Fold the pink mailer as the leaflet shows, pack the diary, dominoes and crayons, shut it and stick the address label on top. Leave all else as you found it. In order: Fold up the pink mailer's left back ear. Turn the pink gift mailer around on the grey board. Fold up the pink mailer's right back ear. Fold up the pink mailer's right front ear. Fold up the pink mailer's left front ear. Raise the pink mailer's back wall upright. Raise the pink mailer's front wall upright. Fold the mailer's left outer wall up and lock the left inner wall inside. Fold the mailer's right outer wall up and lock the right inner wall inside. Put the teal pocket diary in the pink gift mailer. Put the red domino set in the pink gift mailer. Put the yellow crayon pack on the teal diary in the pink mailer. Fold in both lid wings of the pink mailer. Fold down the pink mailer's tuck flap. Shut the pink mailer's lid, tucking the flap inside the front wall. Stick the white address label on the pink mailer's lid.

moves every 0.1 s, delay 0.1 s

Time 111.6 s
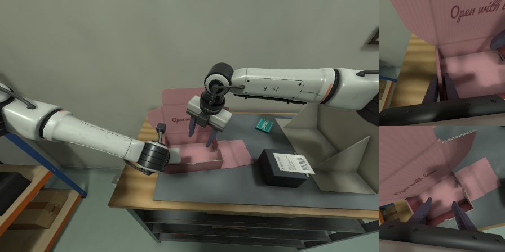C542 R511599342489598516580518443066e585527298 L473622338494582557599500510019e412531297 E500542

R531507503491539498500
R527510503492535498500
R523511504493530499500
R516509503495523499500
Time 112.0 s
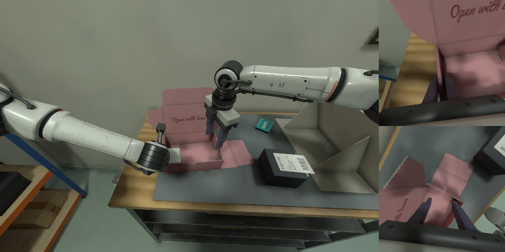C542 R524602343498600506536506407066e587527297 L473623338494582557599500510019e412531297 E500542

R511508503496516499500
R505510501498508499500 L500500500
R502514500500502500492
R500513500
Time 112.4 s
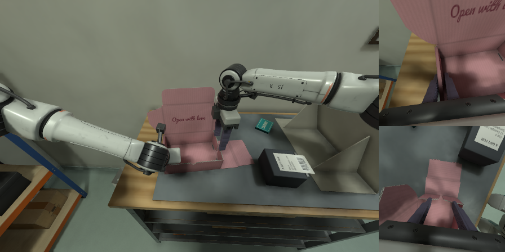C542 R529606344500600500510500401066e587529298 L473623338494582557599500510019e412531297 E500542

R500511500500500500486
R499509500
R500509500500500500493
R500511500
